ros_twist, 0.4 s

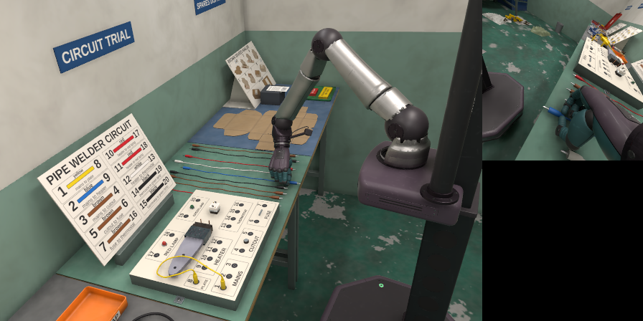R 440 -28 779, -17 -3 -98, -18 98 0, 0, tips 18 37 107, 19 56 108, 6 44 74, -10 40 66, -21 39 59. Base. Camera -59 1083 1591, 46 -73 -50, -86 -50 -7

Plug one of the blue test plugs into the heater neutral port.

twist: {linear: {x: 0.000, y: 0.000, z: 0.000}, angular: {x: 0.00, y: 0.00, z: 0.00}}
gripper: {position: 0.000}
thumb: {thumb_x: 0.000, thumb_y: 0.002, thumb_z: -0.002}
index: {index_x: 0.001, index_y: 0.000, index_z: -0.002}
middle: {middle_x: 0.000, middle_y: 0.000, middle_z: 0.000}
ring: {ring_x: 0.000, ring_y: 0.000, ring_z: 0.000}
little: {little_x: 0.000, little_y: 0.000, little_z: 0.000}
cmd_vel: {linear: {x: 0.000, y: 0.000}, angular: {z: 0.000}}
